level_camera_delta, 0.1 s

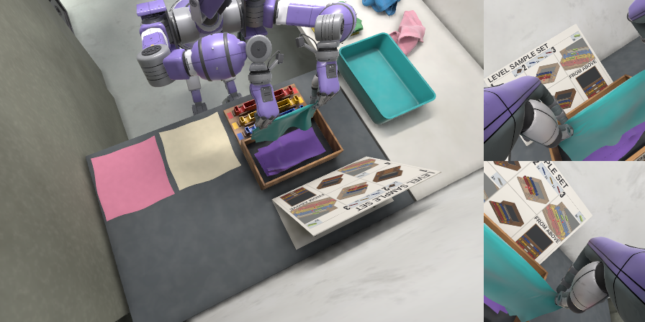R 86 713 358, -18 96 -24, 42 -14 -90, 0, tips 14 37 125, 17 50 125, 7 45 63, -10 43 55. L 264 724 447, -10 98 -18, -28 14 95, 0, tips 17 -46 122, 17 -60 124, 7 -45 63, -10 -43 56. Base. Camera 933, 4 95 32, 100 -4 0

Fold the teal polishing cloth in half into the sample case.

R508527511501500500500t504524491i505477488m500500501r500500500 L507527511500500500500t501478487i503525489m500500500r500500500 B500500500
